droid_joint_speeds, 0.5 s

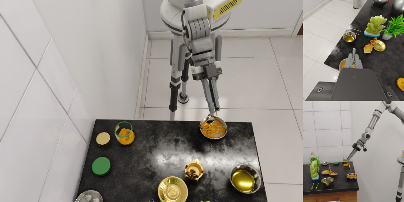R joints -27 42 21 110 -21 -12 -5, 420 470 1052, 30 63 -72, 90 -43 0, 7. Torso joints 438. Camera 805 700 1677, -34 -49 -80, -76 65 -8

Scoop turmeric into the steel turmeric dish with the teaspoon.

[0.68, 0.09, 0.40, -0.18, -0.31, 0.31, -0.03, 1.00, 0.000]
